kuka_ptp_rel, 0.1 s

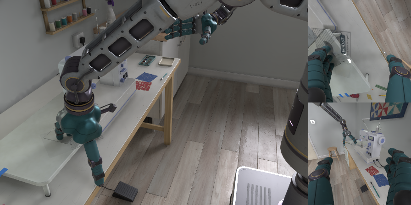R joints 53 54 13 82 52 78 -54, 710 -368 1009, 41 90 -12, 91 -41 2, 202, tips 0 -119 232, 37 116 235, 0 116 235, -37 116 235. L joints 18 59 -7 64 -2 42 -56, 872 436 822, 20 -13 -97, -80 55 -24, 202, tips 0 120 232, 37 -118 234, 0 -118 234, -37 -118 234. Torso joints 118. Camera 408 1013 1472, 28 -80 -53, -95 -33 0

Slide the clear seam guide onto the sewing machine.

L: PTP_REL {A1 -0.92, A2 -0.96, A3 -0.60, A4 2.77, A5 0.12, A6 -1.82, A7 1.77}
